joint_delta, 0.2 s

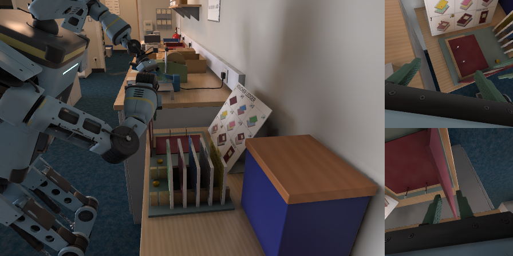R joints 76 -6 -61 94 51 -91 -10, 407 173 160, 1 46 -89, -100 2 0, 30. L joints 18 132 -19 128 -26 7 -45, 457 373 265, 56 -32 -76, -50 -86 0, 110. Torso joints 409. Base. Camera 445 -911 591, 13 90 -41, 99 -14 1

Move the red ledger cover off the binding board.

R491493488478487521491500
